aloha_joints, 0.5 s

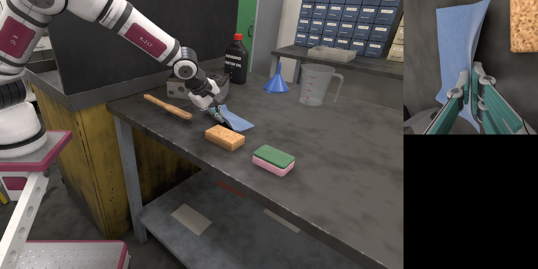R joints 115 43 36 95 -4 20 -126, 396 -664 890, 34 -46 -82, -48 66 -57, 2. Torso joints 316. Camera -402 -585 1281, 86 -2 -50, -2 -100 1
[2.012, 0.745, 0.622, 1.663, -0.076, 0.346, -2.198, 0.02, 0.316]

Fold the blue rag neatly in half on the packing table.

[2.020, 0.768, 0.623, 1.622, -0.082, 0.372, -2.212, 0.00, 0.316]
